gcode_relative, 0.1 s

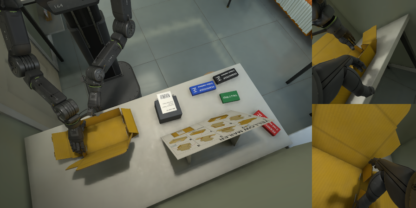R 582 -181 835, -14 5 -99, 94 -31 -15, 81, tips 12 -31 89, 18 110 90, 3 114 89, -11 111 88, -26 105 71. L 445 -105 798, 18 -10 -98, -86 47 -21, 50, tips 13 -8 104, 20 -71 105, 6 -71 105, -8 -34 56, -18 -33 50. Base. Camera 899 61 1740, -36 14 -92, 37 93 0

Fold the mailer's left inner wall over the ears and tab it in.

T1 G91 G1 X-5.2 Y0.2 Z-2.2
T1 M100 (middle) 0.0 -1.4 0.7
T2 G91 G1 X2.7 Y-0.4 Z-0.2 A0.0 B0.0 C0.0 S50.8
T2 M100 (middle) -0.9 -0.6 0.0
